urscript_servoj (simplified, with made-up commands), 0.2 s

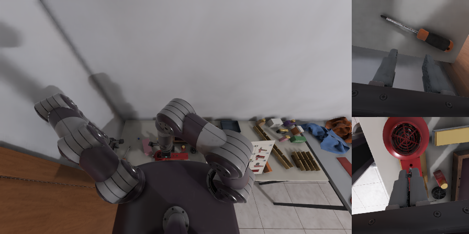R joints -53 27 45 100 -5 7 148, 245 54 943, 1 0 -100, 100 0 1, 8. L joints 46 55 14 113 -3 -2 47, 279 418 896, 0 0 -100, -100 0 0, 44. Torso joints 852. Base. Head 0 56. Camera 13 3 1716, 56 0 -83, 0 -100 0
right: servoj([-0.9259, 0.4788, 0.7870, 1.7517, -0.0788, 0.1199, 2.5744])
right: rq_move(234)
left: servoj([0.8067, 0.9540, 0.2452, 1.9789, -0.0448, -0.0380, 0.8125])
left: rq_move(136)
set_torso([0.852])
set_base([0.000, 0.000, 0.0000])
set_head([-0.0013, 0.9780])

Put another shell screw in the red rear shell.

right: servoj([-0.9083, 0.5273, 0.7948, 1.7352, 0.1051, 0.0610, 2.3738])
right: rq_move(255)
left: servoj([0.8067, 0.9801, 0.2500, 1.9589, -0.0362, -0.0486, 0.8039])
set_torso([0.861])
set_base([0.000, 0.000, -0.0001])
